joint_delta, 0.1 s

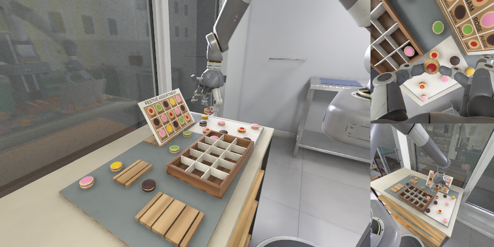R joints -38 42 -46 108 33 56 -23, 593 41 139, 5 8 -100, 90 -44 1, 32, tips 0 -30 158, 30 114 166, 0 25 160, -30 116 163. Torso joints 880. Base. Camera 123 677 414, 64 -65 -41, -72 -69 -1

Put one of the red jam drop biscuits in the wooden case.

R416492478532518484617497t500501500i500506495m500498499r500500500 B500500500
